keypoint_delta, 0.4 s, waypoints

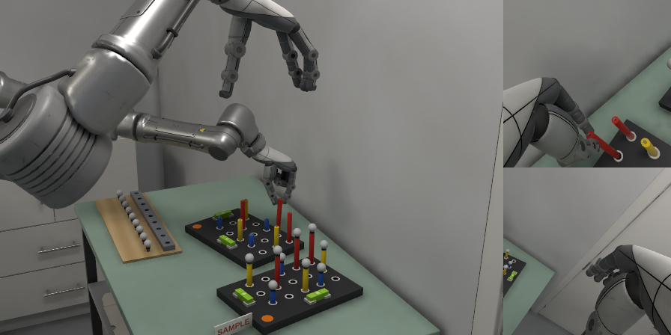R 17 228 940, 0 100 0, 92 0 40, 104, tips 9 -10 133, 25 112 135, 7 113 135, -11 113 131. L 70 669 1537, 0 100 0, -96 0 -28, 0, tips 17 -39 134, 17 -62 136, 7 -48 68, -11 -47 60. Base. Camera 792, 0 36 93, 100 0 0

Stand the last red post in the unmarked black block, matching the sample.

R501501499 L500502500505499501497499498t500494498i502506498m500500502r500501501 B500500500
